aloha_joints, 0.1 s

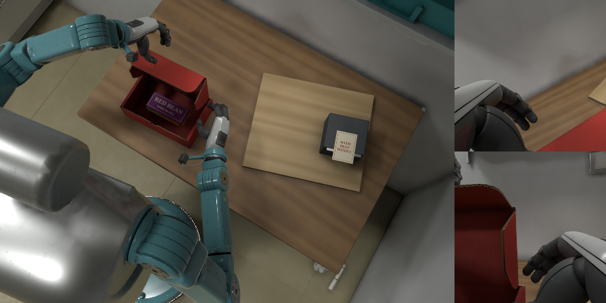R joints -12 25 -20 114 -10 -17 75, 427 -133 116, 48 65 -60, 88 -31 37, 39, tips 15 20 124, 21 74 126, 4 74 125. L joints 58 20 -51 110 37 -89 63, 492 17 282, -3 -30 -95, -99 11 0, 42, tips 15 -18 124, 21 -75 125, 5 -75 125. Torso joints 406. Base. Camera 34 -368 1328, 25 11 -96, 38 -92 0
[1.013, 0.357, -0.899, 1.917, 0.646, -1.548, 1.105, 0.44, 0.015, -0.018, 0.124, 0.021, -0.075, 0.125, 0.005, -0.075, 0.125, -0.214, 0.434, -0.356, 1.997, -0.179, -0.290, 1.315, 0.41, 0.015, 0.020, 0.124, 0.021, 0.074, 0.126, 0.004, 0.074, 0.125, 0.406, 0.000, 0.000, 0.000]

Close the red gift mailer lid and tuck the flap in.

[1.010, 0.338, -0.909, 1.909, 0.629, -1.546, 1.113, 0.44, 0.015, -0.018, 0.124, 0.021, -0.075, 0.125, 0.005, -0.075, 0.125, -0.212, 0.435, -0.358, 1.998, -0.177, -0.293, 1.316, 0.41, 0.015, 0.020, 0.124, 0.021, 0.074, 0.125, 0.004, 0.073, 0.124, 0.406, 0.000, 0.000, 0.000]
